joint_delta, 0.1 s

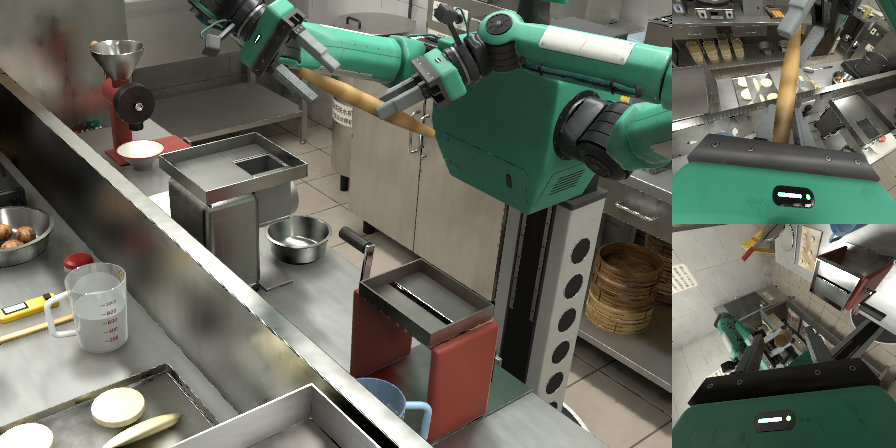R joints 105 8 -68 52 141 -96 38, 612 75 574, -44 69 -57, 18 -55 -81, 60. L joints 142 52 -107 130 -104 52 -116, 525 123 529, 78 -40 -48, -47 -89 -1, 25. Torso joints 656. Camera 1297 1030 967, -53 -70 -48, -81 59 3

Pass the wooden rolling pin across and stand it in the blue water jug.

R492500500518496516506500 L500500500500499500501476
